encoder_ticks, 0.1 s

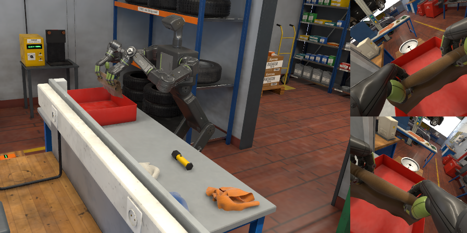R joints 78 33 -60 108 55 -92 66, 524 -82 1075, 0 17 -99, 100 1 0, 7, tips 16 40 122, 21 64 125, 4 60 124, -12 58 122, -28 60 109. L joints 78 30 -60 107 54 -94 69, 520 66 1075, 0 -17 -98, -100 -1 0, 9, tips 16 -38 122, 21 -62 124, 5 -62 124, -13 -62 121, -28 -63 109. Torso joints 430. Base. Camera 1339 2000 1670, -52 -78 -36, -84 53 8
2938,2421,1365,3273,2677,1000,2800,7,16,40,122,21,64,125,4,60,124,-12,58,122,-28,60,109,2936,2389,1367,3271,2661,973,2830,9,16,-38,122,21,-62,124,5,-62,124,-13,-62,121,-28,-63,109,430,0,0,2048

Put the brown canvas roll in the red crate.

2939,2422,1366,3273,2678,1000,2799,0,17,55,116,20,52,122,5,58,123,-12,58,122,-28,60,109,2937,2389,1368,3270,2661,972,2831,0,17,-53,117,20,-53,121,4,-59,123,-13,-62,120,-27,-62,109,430,1,-5,2048
